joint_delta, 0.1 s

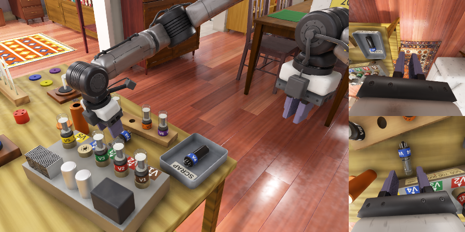R joints 45 41 -44 60 57 -97 3, 544 -449 78, -24 -2 -97, -9 100 0, 44. L joints 67 12 -86 117 69 -99 93, 342 -42 222, 0 0 -100, 16 99 0, 14. Torso joints 439. Base. Camera 850 70 519, -61 -55 -57, -68 73 2

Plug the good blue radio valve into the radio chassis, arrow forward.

R499499500498498504500500 B500500500
